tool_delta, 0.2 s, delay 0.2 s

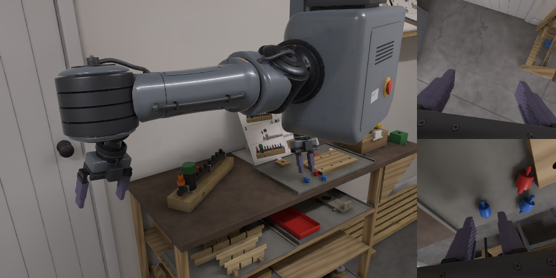R 366 630 1263, 8 94 -33, 97 0 23, 35. L -285 423 746, -33 94 8, 73 21 65, 94. Base. Camera 692, -2 36 93, 100 5 0

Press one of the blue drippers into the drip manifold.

R510498530500500497500 L500500500 B500500500
